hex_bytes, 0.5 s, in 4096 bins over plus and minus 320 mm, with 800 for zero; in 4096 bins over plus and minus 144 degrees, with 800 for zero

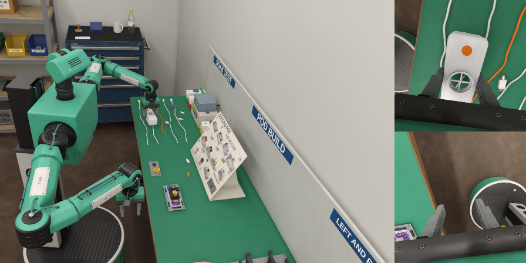R -178 1054 981, 1 100 -1, -97 1 -23, 55. L -200 1108 1876, -1 100 0, 92 1 40, 55. Base. Camera 1167, 5 54 84, 100 -10 0

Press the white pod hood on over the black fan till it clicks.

8008008008008008007FB5047B06FC7FA8059DD8DD800800800
